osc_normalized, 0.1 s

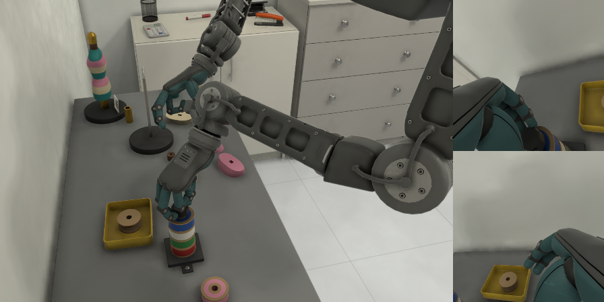R 363 -155 201, 16 63 -76, 97 -24 0, 68, tips 15 5 125, 24 88 125, 6 88 125, -10 40 66. L 416 45 133, 1 0 -100, -87 -50 -1, 28, tips 15 -25 124, 24 -67 125, 6 -69 125, -10 -40 66. Base. Camera 517 650 702, -26 -77 -58, -95 31 0

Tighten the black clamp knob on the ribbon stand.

[0.000, 0.000, 0.000, 0.000, 0.000, 0.000, -0.42, 0.000, 0.000, 0.000, 0.000, 0.000, 0.000, 0.000, 0.000, 0.000, 0.000, 0.000, 0.000, -0.004, -0.004, -0.001, 0.005, 0.001, -0.320, 0.53, 0.001, -0.048, -0.006, 0.000, 0.000, 0.000, 0.000, 0.031, -0.003, 0.000, 0.000, 0.000, 0.000, 0.000, 0.000]
